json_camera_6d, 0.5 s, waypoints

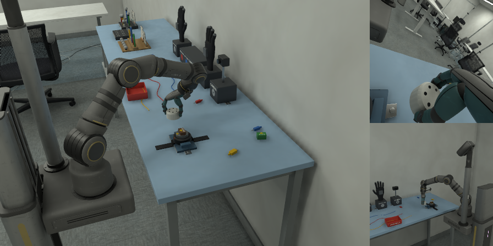R -48 -42 1454, 4 86 51, -90 -19 39, 51, tips 13 8 104, 18 71 105, 4 71 106. Base. Camera 795, -4 -85 -52
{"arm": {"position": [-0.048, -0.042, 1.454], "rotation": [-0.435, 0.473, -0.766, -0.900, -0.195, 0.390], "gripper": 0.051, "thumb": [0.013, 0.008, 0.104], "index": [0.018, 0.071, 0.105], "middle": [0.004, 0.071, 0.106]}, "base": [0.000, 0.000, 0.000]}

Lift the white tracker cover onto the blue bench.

{"arm": {"position": [-0.054, -0.003, 1.505], "rotation": [-0.560, 0.448, -0.697, -0.828, -0.260, 0.498], "gripper": 0.036, "thumb": [0.014, 0.021, 0.103], "index": [0.018, 0.062, 0.105], "middle": [0.004, 0.067, 0.105]}, "base": [0.000, 0.000, 0.000]}
